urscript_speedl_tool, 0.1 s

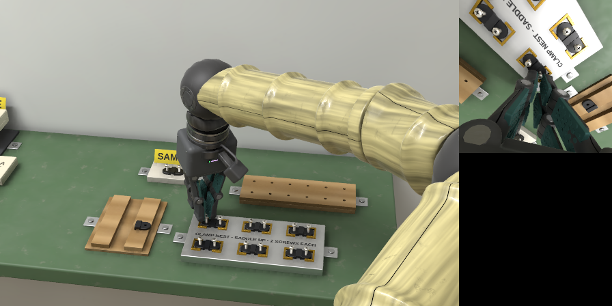R -43 687 926, -8 99 15, -92 -1 -40, 7. Camera 1533, 0 54 84, 100 0 0

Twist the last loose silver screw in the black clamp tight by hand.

speedl(in_tool([-0.001, 0.022, 0.001, -0.12, 0.04, -0.83]), a=5)
rq_move(225)
